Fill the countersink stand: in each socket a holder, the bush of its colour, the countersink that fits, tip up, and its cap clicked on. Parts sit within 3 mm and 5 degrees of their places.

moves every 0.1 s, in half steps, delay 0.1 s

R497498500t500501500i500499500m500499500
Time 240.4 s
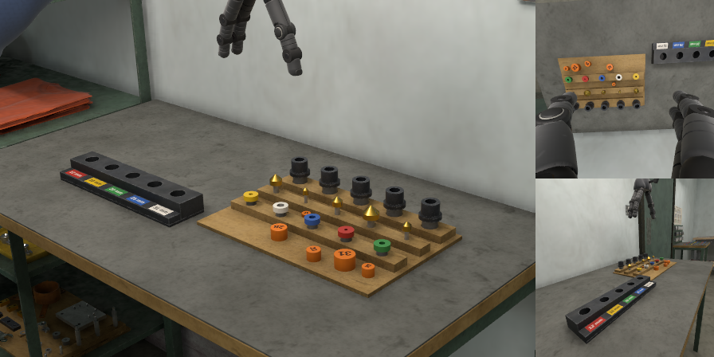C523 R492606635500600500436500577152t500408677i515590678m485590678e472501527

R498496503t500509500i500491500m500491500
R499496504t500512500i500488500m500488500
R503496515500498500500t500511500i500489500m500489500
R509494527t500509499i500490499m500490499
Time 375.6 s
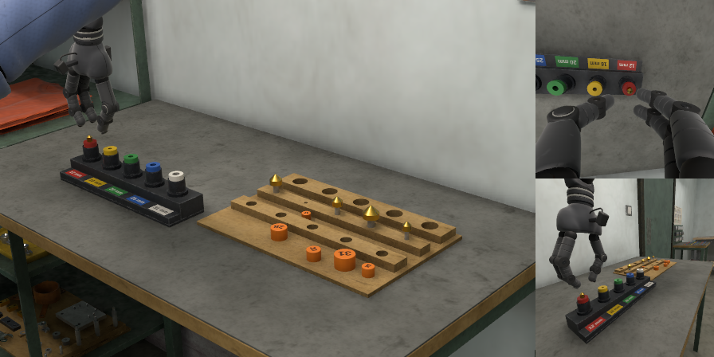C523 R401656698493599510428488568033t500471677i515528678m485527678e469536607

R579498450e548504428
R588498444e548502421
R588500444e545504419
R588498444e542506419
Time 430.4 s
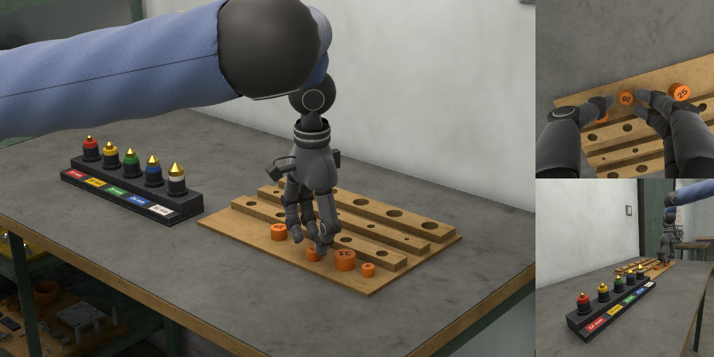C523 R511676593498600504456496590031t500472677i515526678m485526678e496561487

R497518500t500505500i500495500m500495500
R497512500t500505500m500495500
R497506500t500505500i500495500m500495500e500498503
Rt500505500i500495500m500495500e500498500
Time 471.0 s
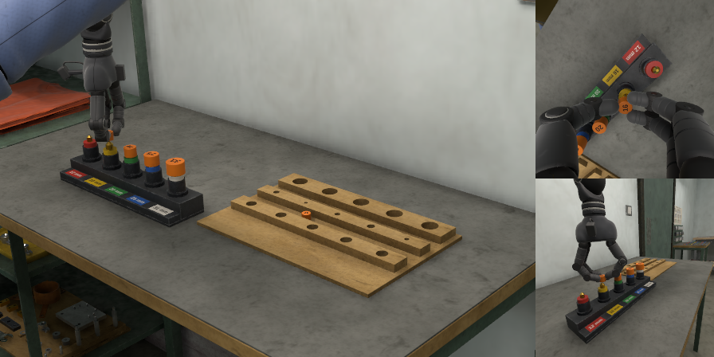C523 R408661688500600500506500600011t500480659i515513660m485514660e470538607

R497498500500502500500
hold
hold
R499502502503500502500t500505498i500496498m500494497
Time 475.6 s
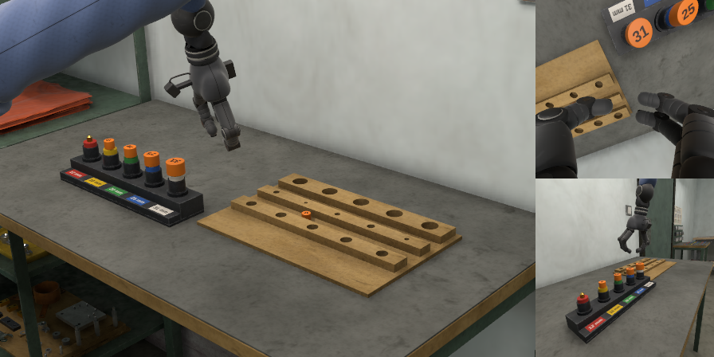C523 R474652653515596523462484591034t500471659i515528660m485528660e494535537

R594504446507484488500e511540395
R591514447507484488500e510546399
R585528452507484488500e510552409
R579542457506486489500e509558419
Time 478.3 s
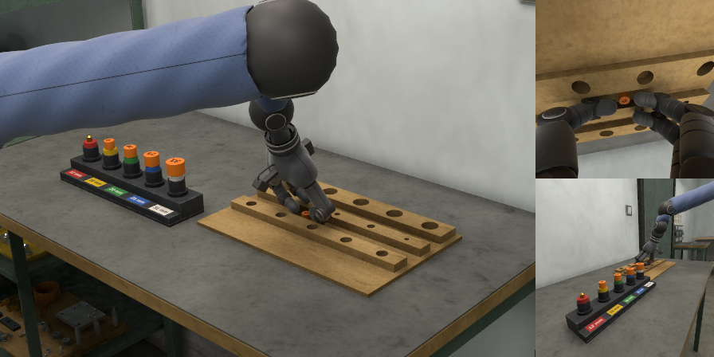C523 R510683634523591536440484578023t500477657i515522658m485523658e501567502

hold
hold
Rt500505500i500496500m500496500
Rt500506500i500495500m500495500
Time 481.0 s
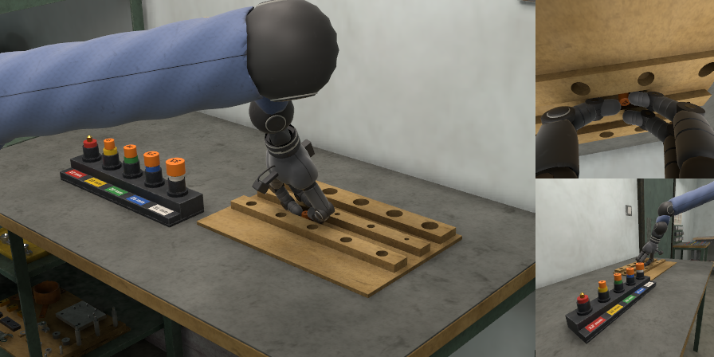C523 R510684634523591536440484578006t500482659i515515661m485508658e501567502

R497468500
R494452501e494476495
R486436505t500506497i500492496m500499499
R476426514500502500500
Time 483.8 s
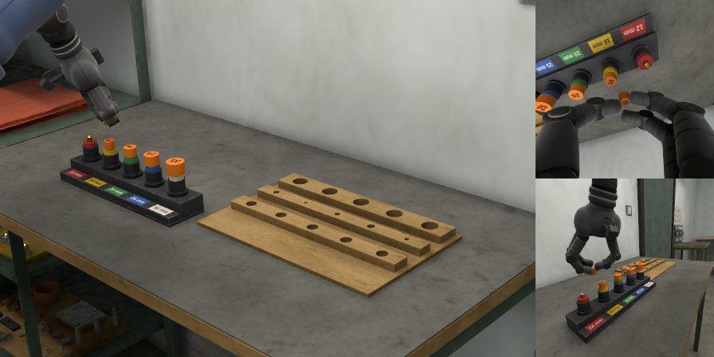C523 R407653696531591530459484590004t500483659i515515662m485506658e456521612

R451502528
R466506522502502501500
R479512511
R488518503
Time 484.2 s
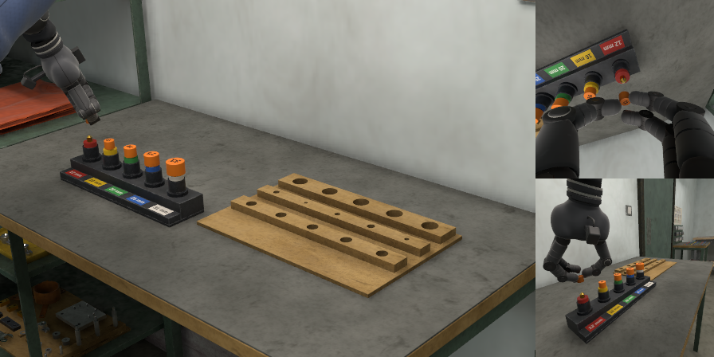C523 R398655701531591529462484591004t500483659i515515662m485506658e446522622

R494520501
R497520500e500514510
R498512499
R498504499
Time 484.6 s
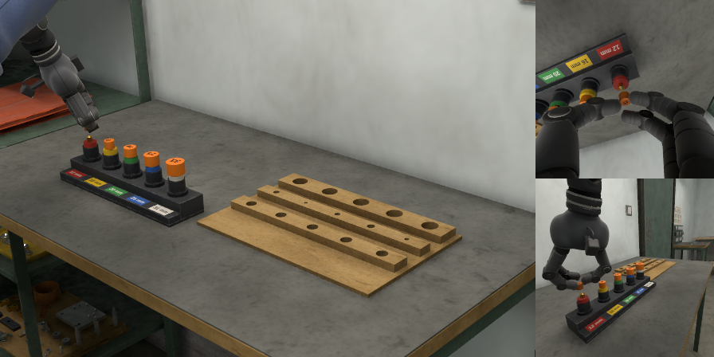C523 R397659702531591529461484591004t500483659i515515662m485506658e445525625

R498502499
hold
hold
Rt500506497i500490494
hold
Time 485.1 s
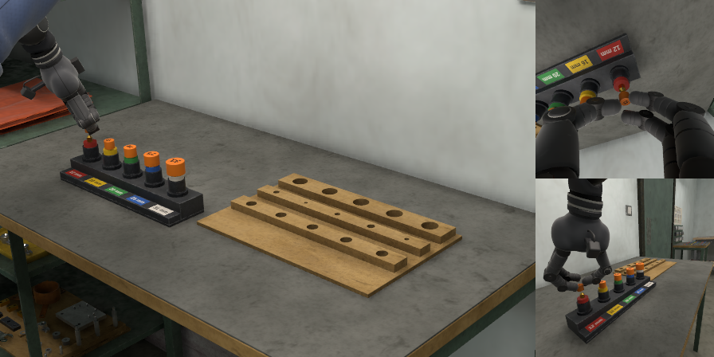C523 R397660702531591529461484591004t500483659i515515662m485506658e446525625

hold
hold
hold
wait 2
R498502499498500499500t500510494i500487493m500496498
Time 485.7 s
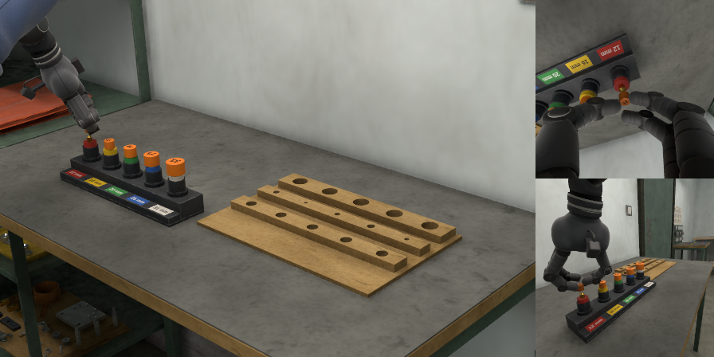C523 R397660702531591529461484591004t500483659i515515661m485506658e446525625

R497504498498500496500t500516489i500482489m500492495
R496508499t500518488i500481488m500491494
R496510499500500497500t500519488i500479488m500493496
R497512500t500518489i500477487
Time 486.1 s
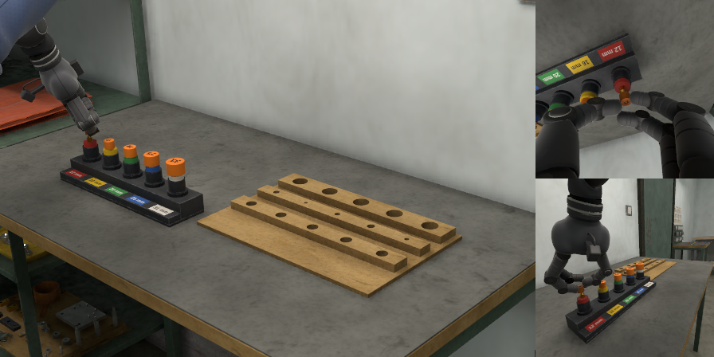C523 R397661701532590528461485591000t500485659i515516662m485499654e444526626

R497510500m500496499
R497508500i500475485
R497510500
R497512500
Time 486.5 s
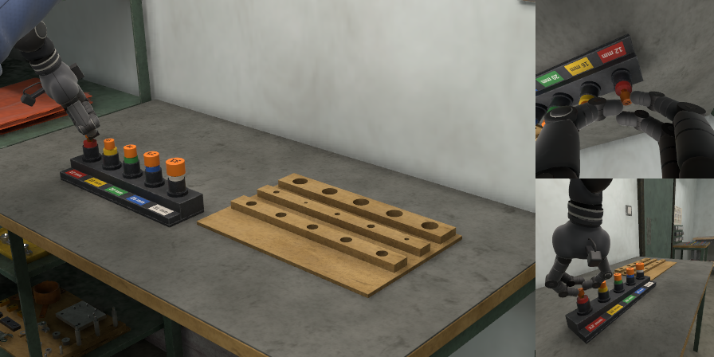C523 R397663701533590528461486591000t500486659i515517663m485498655e444527627

R497510500t500517490i500474485m500495498
R497512500
R499516502
R499518502
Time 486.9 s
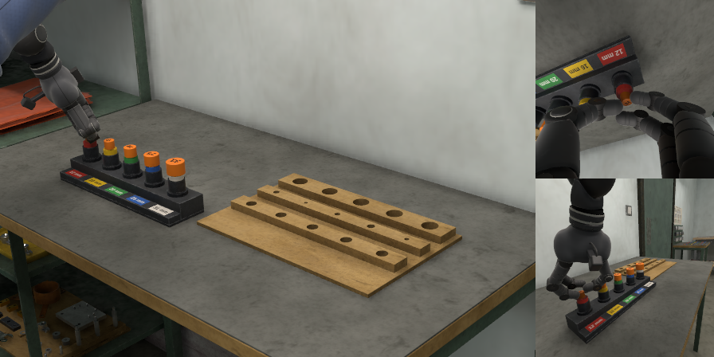C523 R397665701533590528461485591000t500486659i515517663m485498655e444529628

R498518503t500519488i500476487
R498516503
hold
hold
R498506503t500517490i500480489
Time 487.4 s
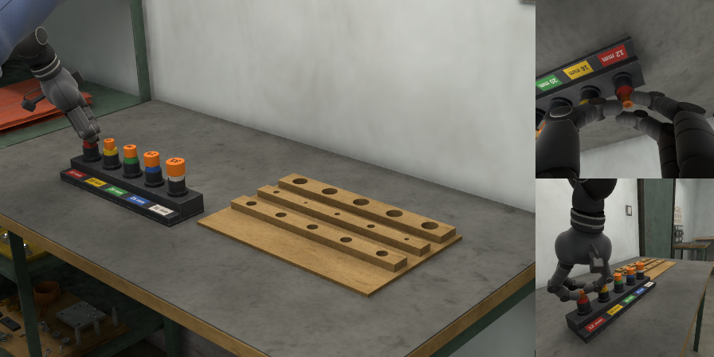C523 R397666701532590529461485591000t500486658i515517663m485497655e445530629

R498502503t500508496i500489496m500498499
R498500503t500499500i500499500m500501500e493498502
R499498502t500498500i500502500m500502500
R499496502t500497500i500504500m500503500
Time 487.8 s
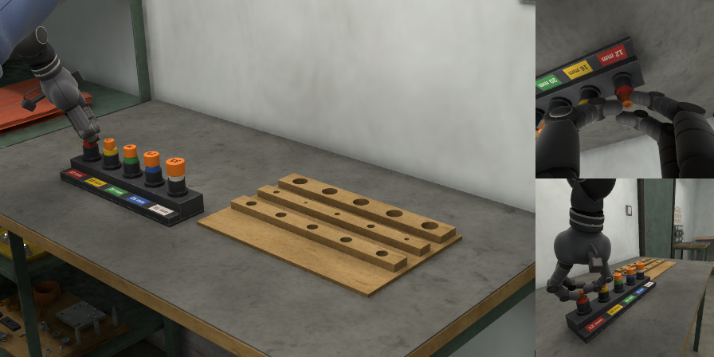C523 R397666701532590528461485591000t500485658i515517663m485498655e444529628

R499488502t500496500i500505500m500504500
R497472500t500489502i500508499m500517503
R497454498t500485502i500511498m500519503
R497436498t500490501i500506498m500520504
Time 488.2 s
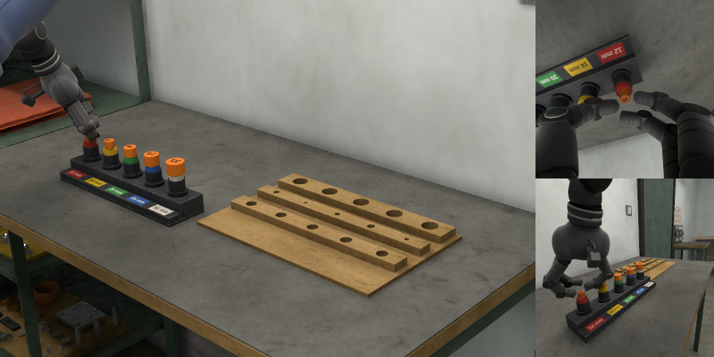C523 R397662701533590528461486591015t500478659i515523663m485507656e444527627

R498428499i500503498m500516503e498458470
R497428500t500500499e484444468
R497432500i500499499e467426464
R497448500e472442471
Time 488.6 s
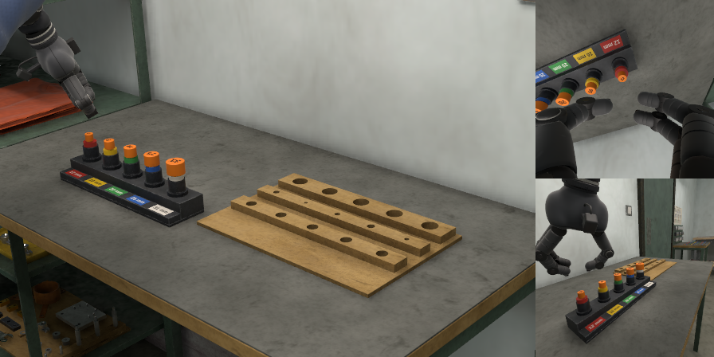C523 R397648701533590529461485591033t500471659i515528661m485525660e442517621

R497464500e489472481
R499482502
hold
hold
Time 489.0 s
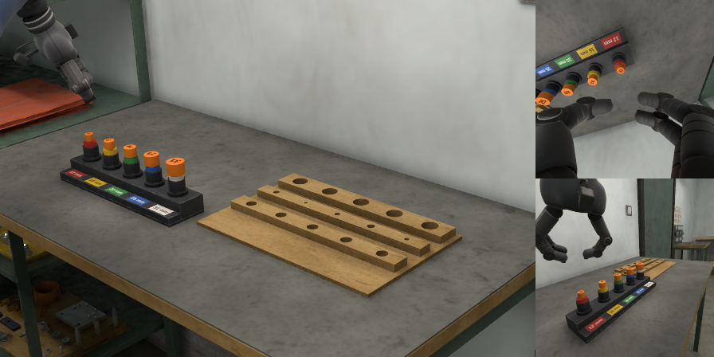C523 R397641701533590528461485591034t500471659i515527660m485527660e438509616

R496498499
hold
hold
hold
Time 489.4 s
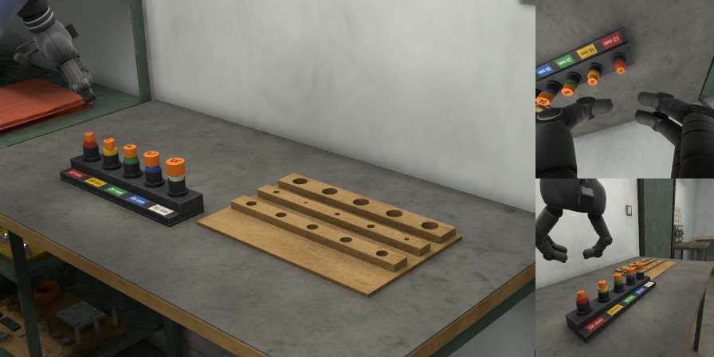C523 R397641701533590528461485591034t500471659i515527660m485527660e438509616

hold
hold
hold
hold
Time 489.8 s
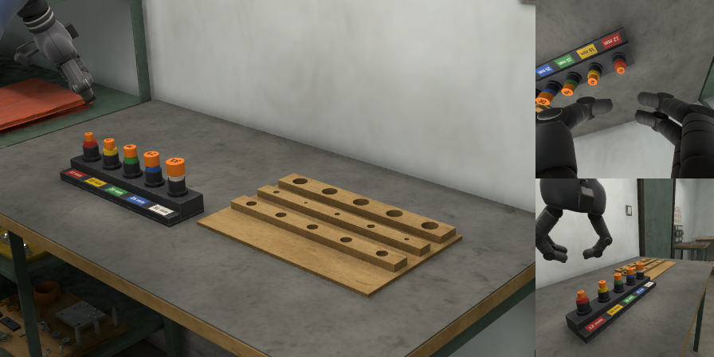C523 R397641701533590528461485591034t500471659i515527660m485527660e438509616

hold
hold
hold
hold
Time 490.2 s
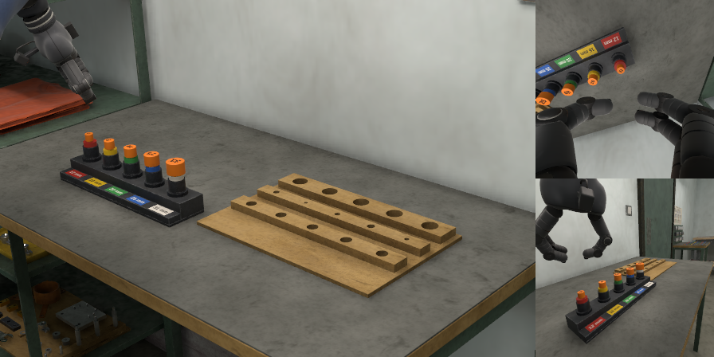C523 R397641701533590528461485591034t500471659i515527660m485527660e438509616

done
